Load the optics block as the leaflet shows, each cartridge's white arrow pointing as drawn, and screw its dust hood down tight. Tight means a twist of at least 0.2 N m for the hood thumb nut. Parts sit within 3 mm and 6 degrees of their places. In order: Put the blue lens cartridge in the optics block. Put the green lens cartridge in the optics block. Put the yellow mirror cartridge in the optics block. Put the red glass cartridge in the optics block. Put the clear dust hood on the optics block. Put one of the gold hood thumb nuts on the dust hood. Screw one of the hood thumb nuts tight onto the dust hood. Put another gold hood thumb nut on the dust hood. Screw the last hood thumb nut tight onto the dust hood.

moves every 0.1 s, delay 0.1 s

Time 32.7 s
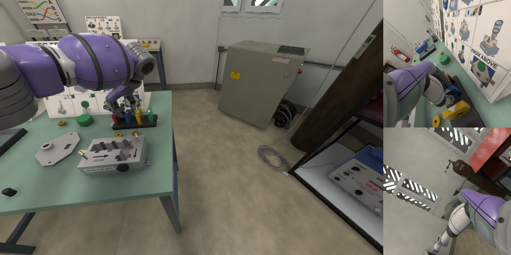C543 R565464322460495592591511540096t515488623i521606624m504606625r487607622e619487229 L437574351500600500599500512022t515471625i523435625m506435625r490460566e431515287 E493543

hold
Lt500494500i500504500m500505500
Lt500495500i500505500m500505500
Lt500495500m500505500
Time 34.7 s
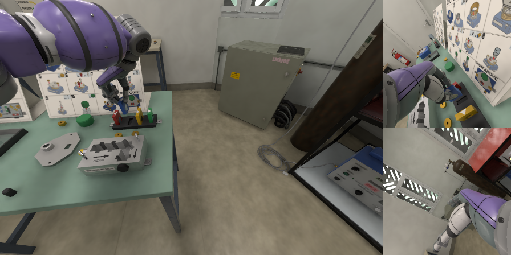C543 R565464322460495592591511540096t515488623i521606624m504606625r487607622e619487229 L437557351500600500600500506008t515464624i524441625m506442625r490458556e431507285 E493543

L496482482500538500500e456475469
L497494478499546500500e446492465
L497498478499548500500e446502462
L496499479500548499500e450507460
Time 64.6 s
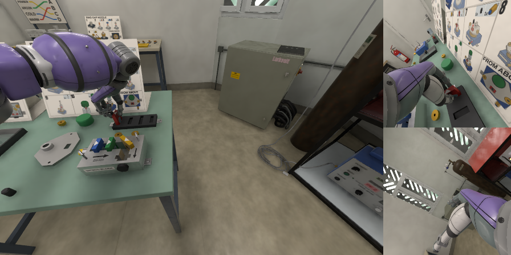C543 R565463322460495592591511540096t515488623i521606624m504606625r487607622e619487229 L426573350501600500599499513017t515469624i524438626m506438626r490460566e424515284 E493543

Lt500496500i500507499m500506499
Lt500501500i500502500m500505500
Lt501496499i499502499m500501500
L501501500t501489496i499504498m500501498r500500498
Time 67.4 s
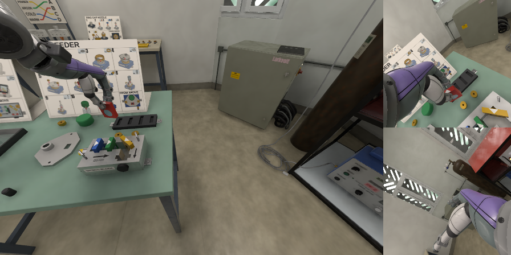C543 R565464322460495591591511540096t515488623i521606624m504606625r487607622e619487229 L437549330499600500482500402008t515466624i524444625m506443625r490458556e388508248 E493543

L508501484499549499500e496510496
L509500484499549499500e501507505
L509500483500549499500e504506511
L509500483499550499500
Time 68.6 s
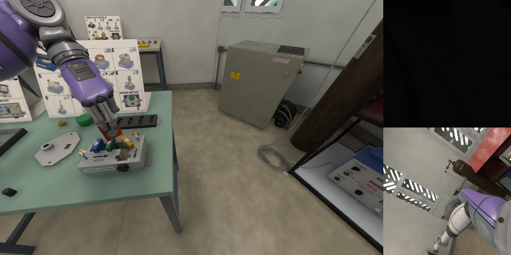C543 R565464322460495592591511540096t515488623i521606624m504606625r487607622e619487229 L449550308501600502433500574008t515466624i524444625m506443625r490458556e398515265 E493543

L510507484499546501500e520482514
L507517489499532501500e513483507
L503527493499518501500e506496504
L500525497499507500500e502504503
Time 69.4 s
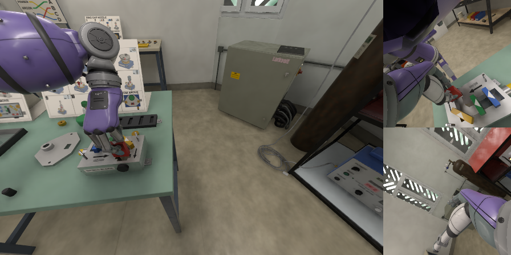C543 R565464322460495592591511540096t515488623i521606624m504606625r487607622e619487229 L452561301501600500488500599008t515466624i524444625m506443625r490458556e406512272 E493543

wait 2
L500501500500498500500
L500502500499496499500
L500503500
L500503500
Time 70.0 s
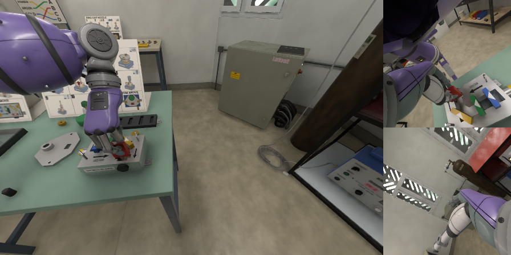C543 R565464322460495592591511540096t515488623i521606624m504606625r487607622e619487229 L452562301501600500485501599008t515466624i524444625m506443625r490458556e406512272 E493543

L500503500
L500504500
L500505500
L500505500
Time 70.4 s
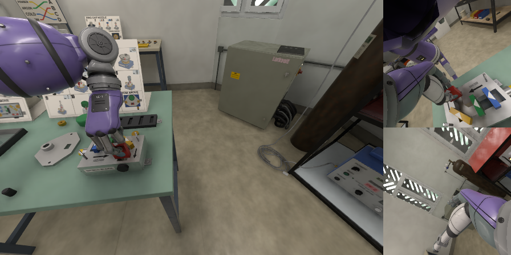C543 R565464322460495592591511540096t515488623i521606624m504606625r487607622e619487229 L452563301501600499484501599008t515466624i524444625m506443625r490458556e405513272 E493543

hold
Li499507498m499507496r500499500
hold
hold
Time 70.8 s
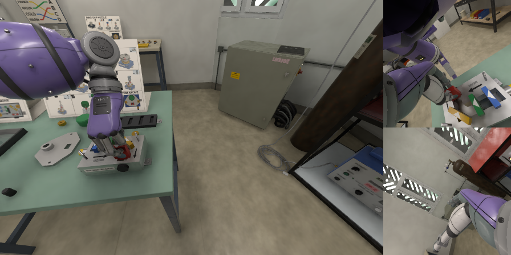C543 R565464322460495592591511540096t515488623i521606624m504606625r487607622e619487229 L452565301501600499484501599008t515466624i524444625m506443625r490457556e405514272 E493543

L500506500
L500512500
L500514500
L500513500
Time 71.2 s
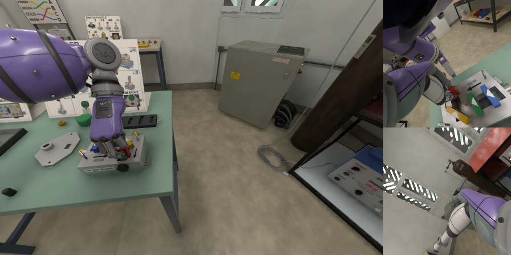C543 R565464322460495592591511540096t515488623i521606624m504606625r487607622e619487229 L452568301501600499484501599008t515466624i524444626m506443625r490457556e405515272 E493543

L500510500
L500506500
L500504500
hold
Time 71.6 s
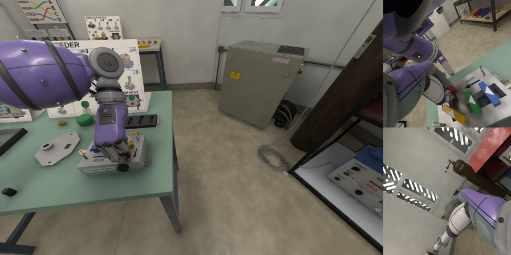C543 R565464322460495592591511540096t515488623i521606624m504606625r487607622e619487229 L452572301501600499484501599008t515466624i524444626m506443625r490457556e405517273 E493543

hold
E502500
E517498
E544495
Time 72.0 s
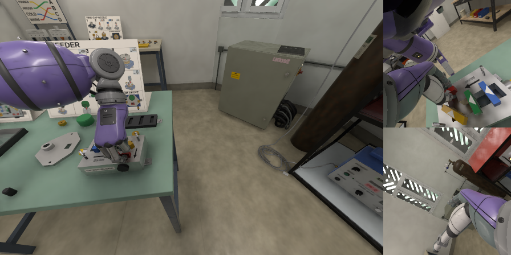C543 R566464321461495592591511540096t515488623i521606624m504606625r487607622e619487228 L453572302501600499485501599008t515466624i524444626m506443625r490457556e405518273 E493543

E578492
E609489
E630487
E638486
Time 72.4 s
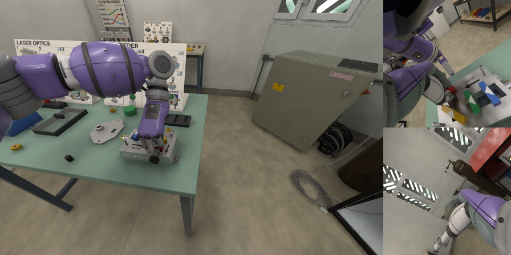C541 R593465295493495600599511507096t515488623i521606624m504606625r487607622e613488189 L480573313501600499518501598008t515466624i524444626m506443625r490457556e426518302 E513541

E630486
E609488
E577492
hold
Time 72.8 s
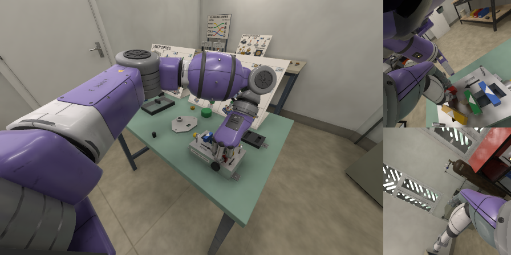C538 R615466237546495589589511455096t515488623i521606624m504606625r487607622e578489137 L528574312500600499567501575008t515466624i524444626m506443625r490457556e476520330 E544538

hold
hold
hold
hold
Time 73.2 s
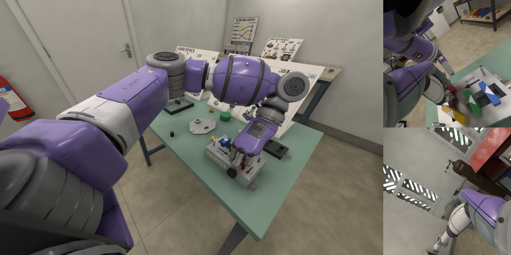C537 R616466226554495584584511446096t515488623i521606624m504606625r487607622e568489130 L537574309500600498574501568008t515466624i524444626m506443625r490457556e487520332 E549537

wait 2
Lt501493498i499504499m500503499
Lt500499500i500501500m500501500
Lt500501500i500499500m500499500
Lt500502500i500498500m500499500
Lt500502500i500498500m500498500
Lt500502500i500497500m500497500
Lt500505500i500492500m500493500r500501503
Lr500503506
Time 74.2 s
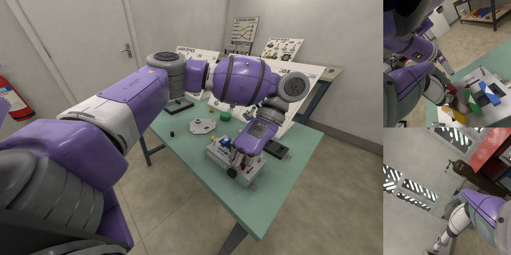C537 R616466226554495584584511446096t515488623i521606624m504606625r487607622e568489130 L537574309500600498574501568014t514469624i524441626m506440625r490457556e487520332 E549537

Lt501503500r500503507
Lr500501506
L500499500r500500504
Lr500500503
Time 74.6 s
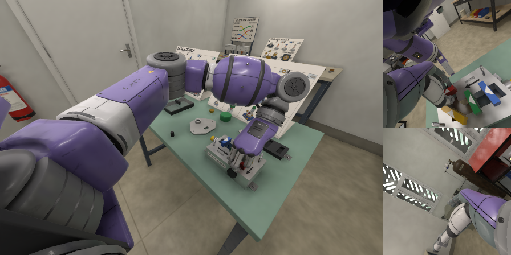C537 R616466226554495584584511446096t515488623i521606624m504606625r487607622e568489130 L537574309500600498574501568024t515473624i524434626m506434625r490460564e487520332 E549537

L500494500
Re500500501 L500484500e499490499
L499473503500497500500e495485499
L496465509500492499500e489483500
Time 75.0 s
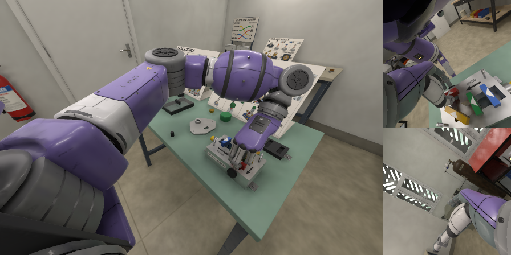C537 R616466226554495584584511446096t515488623i521606624m504606625r487607622e568489130 L537569309500600498573501568025t515473624i524433626m506434625r490460566e486518332 E549537

L489468522500483498500
L479481539500469496500
L473494551500460495500e443506508
L471499557499455495500e442507504
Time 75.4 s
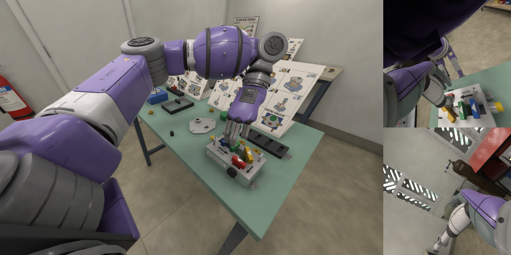C537 R616465226554495584584511446096t515488623i521606624m504606625r487607622e568489130 L530558321505600500545498589025t515473624i524433626m506434625r490460566e475513334 E549537

L472501556500455495500e446509499
L471501556501454495500e448509495
L472500554501455495500e455509493
L472500555502455495500e461509492
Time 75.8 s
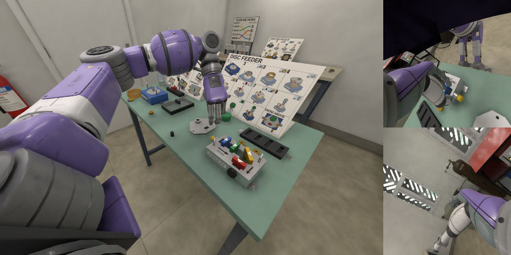C537 R616466226554495584584511446096t515488623i521606624m504606625r487607622e568489130 L518558346511599505477497597025t515473624i524433626m506434625r490460566e451517333 E549537

L472500555503456496500e465508490
L472500555504455497500e470506490
L473500556505454497500
L473500556505454497500
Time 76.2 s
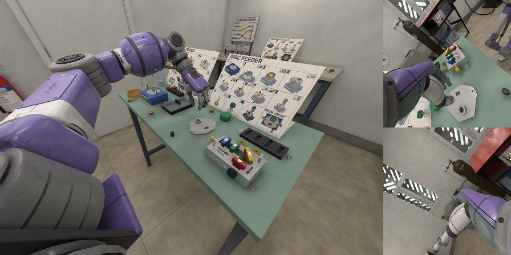C537 R616466226554495584584511446096t515488623i521606624m504606625r487607622e568489130 L505558370509598517421497561025t515473624i524433626m506434625r490460566e435521329 E549537

L474500556506454498500
L475500556506455500500
L475500556506455500500
L476500556507455500500
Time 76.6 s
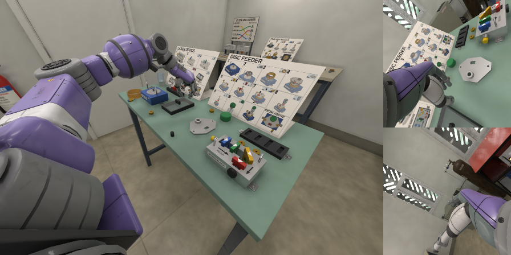C537 R616466226554495584584511446096t515488623i521606624m504606625r487607622e568489130 L494558392498597525400497504025t515473624i524433626m506434625r490460566e429523326 E549537

L478503552507458501500
L481510546506463501500e515495506
L487519533505474501500e512497504
L495526516503487500500
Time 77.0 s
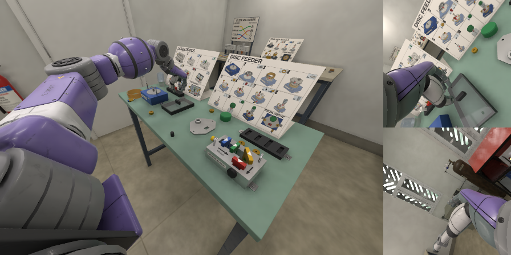C537 R616466226554495584584511446096t515488623i521606624m504606625r487607622e568489130 L482562417480595525420499440025t515473624i524433626m506434625r490460566e433522328 E549537

L500528505
L501522501501500501500
L502512500
hold
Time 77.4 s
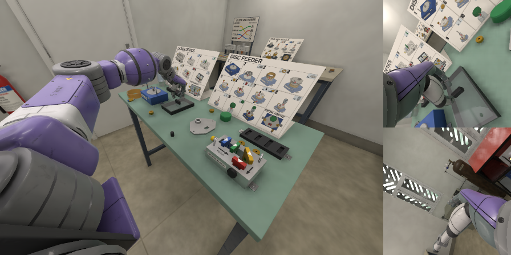C537 R616466226554495584584511446096t515488623i521606624m504606625r487607622e568489130 L481572419478594525425500434025t515473624i524433626m506434625r490460566e435524329 E549537

L501501499
hold
L500500500
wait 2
L501508500
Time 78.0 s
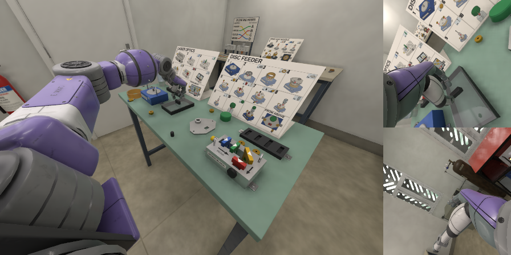C537 R616466226554495584584511446096t515488623i521606624m504606625r487607622e568489130 L481572419478594526424500435025t515473624i524433626m506434625r490460566e434524329 E549537

L501516500
L501517501
L501513500
L500507500
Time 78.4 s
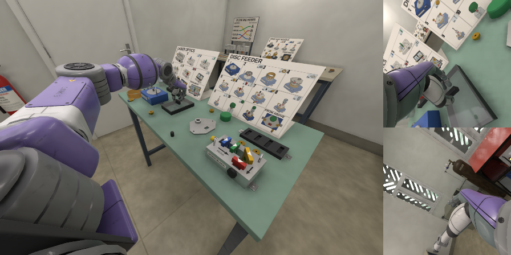C537 R616466226554495584584511446096t515488623i521606624m504606625r487607622e568489130 L481577419477594526424500435025t515473624i524433626m506434625r490460566e435525329 E549537

L499503500501500500500
hold
Li499500499
Lt500497500i500505499m501502500
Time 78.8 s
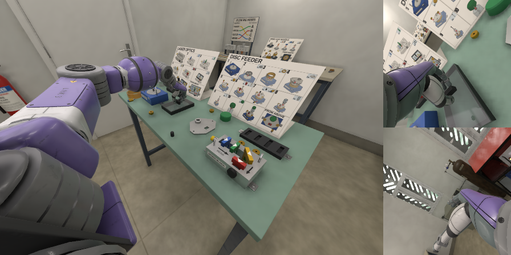C537 R616466226554495584584511446096t515488623i521606624m504606625r487607622e568489130 L481579419478594526424500435025t515473624i524433626m506434625r490460566e435526329 E549537

Lt500495500i500506500m501505500
L500500500i500504500m500505500
Lt500496500i500505500m500505500
Lt500496500i500505500m500505500
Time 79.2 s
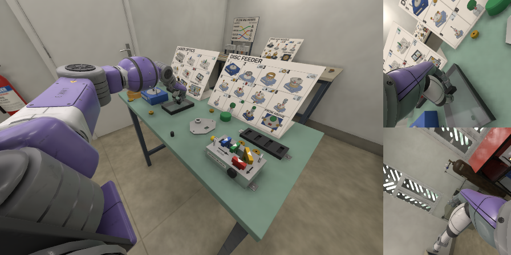C537 R616466226554495584584511446096t515488623i521606624m504606625r487607622e568489130 L481579419478594526424500435016t515469624i524438626m507438625r490460566e435526329 E549537

Lt500496500i500505500m500505500
Lt500496500m500505500
Lt500497499m500501499
Lt501491497i499504498m499503498r500500498
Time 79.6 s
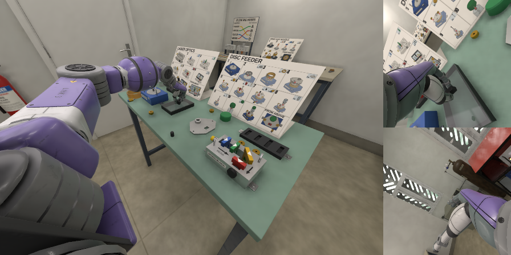C537 R616466226554495584584511446096t515488623i521606624m504606625r487607622e568489130 L481579419478594526424500435010t515466625i524442626m507442626r490460566e435526329 E549537

Lt501486495i498506497m499506496r500500497
hold
Lt501488496i499506498r500500497
Lt501491497m500505498r500500497
hold
Lr500500497
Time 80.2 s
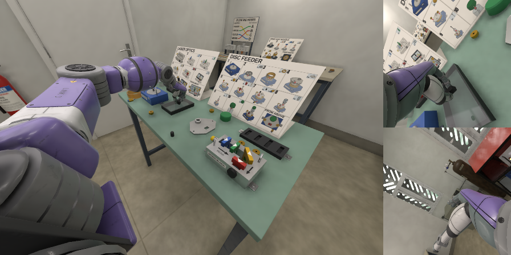C537 R616466226554495584584511446096t515488623i521606624m504606625r487607622e568489130 L481579419478594526424500435008t515465624i523443625m506442625r490460561e435526329 E549537

hold
L500499500r500499497
L500491500
L500479500
L500466499t501489497r500499499
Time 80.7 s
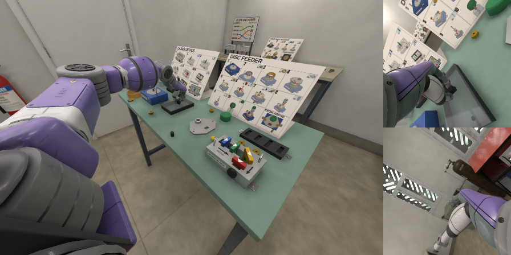C537 R616466226554495584584511446096t515488623i521606624m504606625r487607622e568489130 L481578419477594526424500435008t515465624i524443625m506442625r490459557e435526329 E549537

L501457499
L501453499t501488496m500506498r500499499
L502455496500502500500t501487496i499507498r500499499e504485501
L510464481500509500500t501486495m499507497
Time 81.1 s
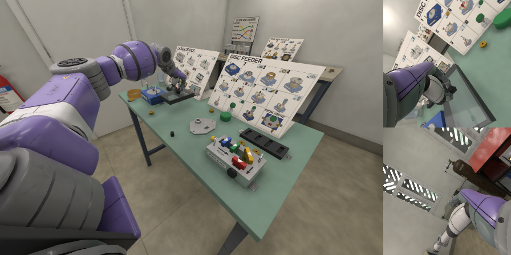C537 R616466226554495584584511446096t515488623i521606624m504606625r487607622e568489130 L481561419478594527424500435008t515465624i524443625m506442625r490458556e435522329 E549537

L520474463500517500500
L526487450499522500500
L529496444499525500500
L531500441500526500500
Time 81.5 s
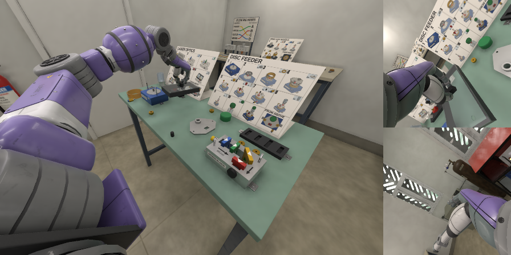C537 R616466226554495584584511446096t515488623i521606624m504606625r487607622e568489130 L489549405484594531412501453008t515465624i524443626m506443625r490457556e429521326 E549537

L531501440499527500500
L531501440499527500500
L532501440499527500500
L532501440499527500500
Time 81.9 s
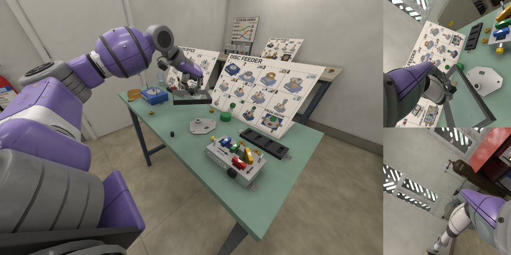C537 R616466226554495584584511446096t515488623i521606624m504606625r487607622e568489130 L503549380497594535400500491008t515465624i524443626m506442625r490457556e423524323 E549537

L532501440499527500500
L531501441499527500500
L532500440498527500500
L532501440498527500500e518491508
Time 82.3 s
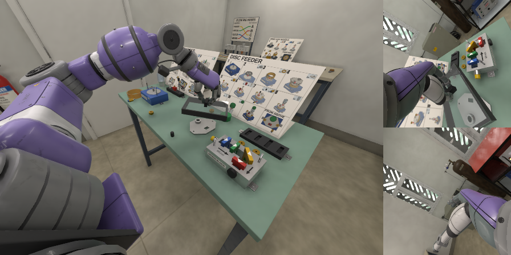C537 R616466226554495584584511446096t515488623i521606624m504606625r487607622e568489130 L517549355510593534405499530008t515465624i524443626m506443625r490457556e424524324 E549537

L532501442499527500500e521489510
L531503444499526500500e526488511
L528508448499524500500e528491511
L519519463499516500500e518497507
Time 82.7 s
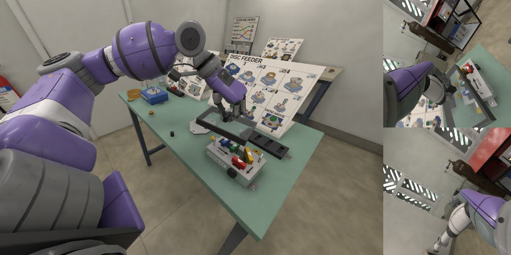C537 R616466226554495584584511446096t515488623i521606624m504606625r487607622e568489130 L531550330522594527423499564008t515465624i524443626m506442625r490457556e433519328 E549537

L509529482499508500500
L503526494
L501516498499501499500
L500508499
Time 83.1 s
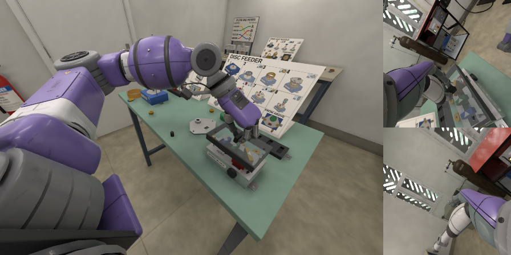C537 R616466226554495584584511446096t515488623i521606624m504606625r487607622e568489130 L537560319525594523435499576008t515465624i524443626m506442625r490457556e438520330 E549537

hold
hold
hold
hold
L500499501498501499500t500487496i498508497
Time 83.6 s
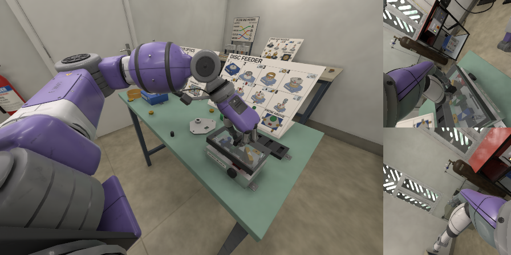C537 R616466226554495584584511446096t515488623i521606624m504606625r487607622e568489130 L537562319526594522435500576008t515465624i524443626m506442625r490457556e438521330 E549537

L500500501496502498500
L499501501497501498500
L499502500
L500503499
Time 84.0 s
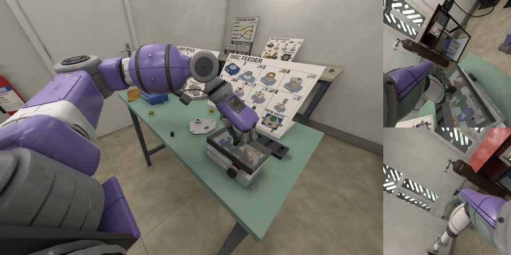C537 R616466226554495584584511446096t515488623i521606624m504606625r487607622e568489130 L537562319529594518436505577008t515465624i524443625m506443625r490457556e437522330 E549537

L500504500
L500504500
L500504500
hold
